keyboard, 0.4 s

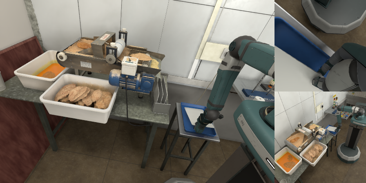R 498 745 678, 14 55 82, -15 83 -53, 0, tips 15 46 122, 16 56 125, 6 45 63. Base. Camera 1465, 7 60 79, 99 -12 0

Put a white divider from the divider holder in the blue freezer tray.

> a10 f3 w1 k9 q1 thumb -2 -23 10 index -5 30 14
